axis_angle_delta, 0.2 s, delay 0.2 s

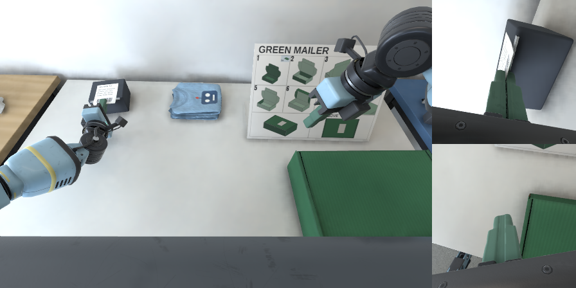R 462 -210 1023, 16 25 -95, 35 -92 -18, 0. L 693 393 860, 98 18 -9, -9 -1 -100, 0. Base. Head 0 54. Camera 146 0 1377, 58 0 -81, 0 -100 0

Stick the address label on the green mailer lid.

right position: 0.0 0.0 0.0
left position: -0.4 0.0 1.0; rotation: 0.04 1.00 -0.07 0.5
base: 0.0 0.0 0.0
head: 0.0 -0.2
